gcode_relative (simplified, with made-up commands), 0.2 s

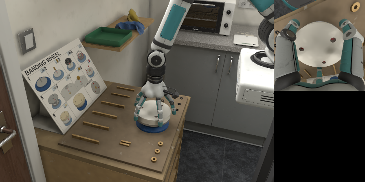R 466 100 924, 0 0 -100, 95 31 0, 158, tips 0 -88 147, 84 -27 146, 51 71 147, -52 71 147, -84 -27 146. Base. Camera 231 990 1562, 28 -81 -51, -94 -34 2

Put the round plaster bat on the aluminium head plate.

G91 G1 X-0.8 Y-0.3 Z6.9
M100 (thumb) 0.0 1.2 0.2
